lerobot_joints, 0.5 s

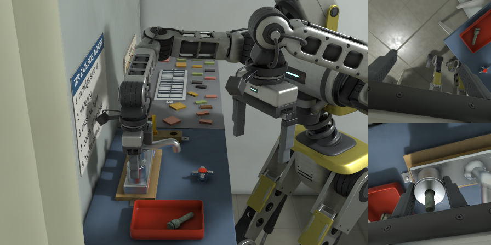R joints 98 23 -105 76 -80 81 -93, 524 -111 74, 0 0 -100, -58 -82 0, 48. L joints 127 43 -104 73 113 -109 30, 477 292 317, 0 0 -100, 0 -100 0, 110. Torso joints 335. Base. Camera 1023 858 728, -50 -75 -43, -83 56 0
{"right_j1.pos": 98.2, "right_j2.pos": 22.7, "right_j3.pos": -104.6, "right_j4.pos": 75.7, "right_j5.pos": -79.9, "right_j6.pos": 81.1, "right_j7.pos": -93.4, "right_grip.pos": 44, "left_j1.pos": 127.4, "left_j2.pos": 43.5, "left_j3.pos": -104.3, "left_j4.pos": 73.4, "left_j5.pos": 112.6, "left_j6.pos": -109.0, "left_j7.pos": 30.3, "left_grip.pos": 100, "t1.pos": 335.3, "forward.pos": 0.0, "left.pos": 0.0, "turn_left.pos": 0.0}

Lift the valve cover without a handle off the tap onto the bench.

{"right_j1.pos": 102.8, "right_j2.pos": 22.7, "right_j3.pos": -101.9, "right_j4.pos": 74.9, "right_j5.pos": -77.0, "right_j6.pos": 86.6, "right_j7.pos": -94.1, "right_grip.pos": 35, "left_j1.pos": 127.4, "left_j2.pos": 43.5, "left_j3.pos": -104.3, "left_j4.pos": 73.4, "left_j5.pos": 112.6, "left_j6.pos": -109.0, "left_j7.pos": 30.3, "left_grip.pos": 100, "t1.pos": 335.4, "forward.pos": -0.2, "left.pos": 0.0, "turn_left.pos": 0.0}
